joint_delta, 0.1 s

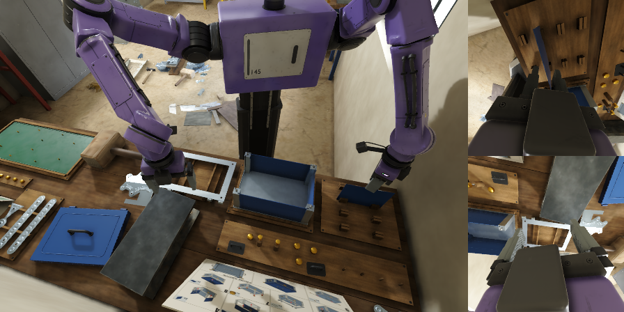R joints 148 52 20 110 -43 -75 53, 468 -331 241, 0 0 -100, 0 -100 0, 94. L joints 135 -12 -12 110 44 -36 24, 466 275 143, 0 0 -100, 71 -70 0, 30. Torso joints 817. Base. Camera 797 -169 765, -62 2 -78, 8 100 -4

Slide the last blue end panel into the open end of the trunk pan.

R500500500500500500500500 L490490485497533493708500 B500500500
